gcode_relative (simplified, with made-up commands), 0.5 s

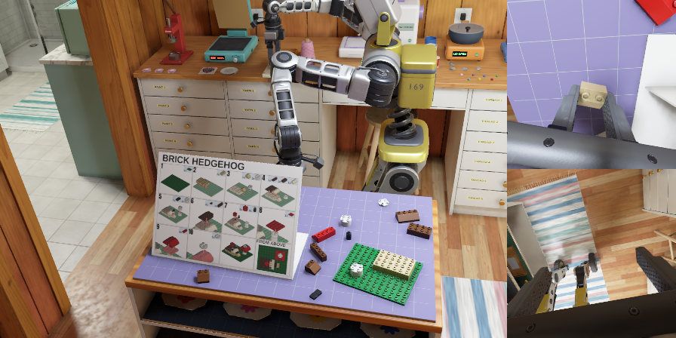R 488 -285 229, 0 0 -100, 0 -100 0, 110. L 278 461 78, 0 0 -100, 29 96 0, 31. Base. Camera 3 1707 1019, 25 -80 -55, -97 -25 -8

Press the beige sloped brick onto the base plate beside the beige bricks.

T2 G91 G1 X-117.5 Y47.6 Z-2.4 A0.0 B0.0 C0.0 S0.1
